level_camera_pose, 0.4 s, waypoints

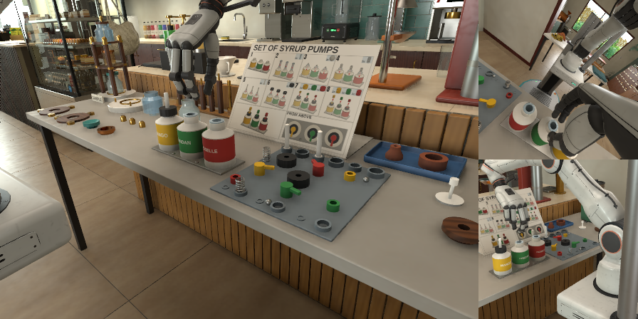R -108 163 804, -1 100 0, -65 -1 -76, 31, tips 21 40 176, 34 93 178, 9 93 178, -14 57 94, -30 55 84. Base. Camera 338, -2 41 91, 100 4 0
R473541451499600500435499424031t500500500i500500500m500500500r500500500l500500500 B500500500

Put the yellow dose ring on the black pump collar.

R505548433500600500457500409033t500500499m499500500r500500501l500500501
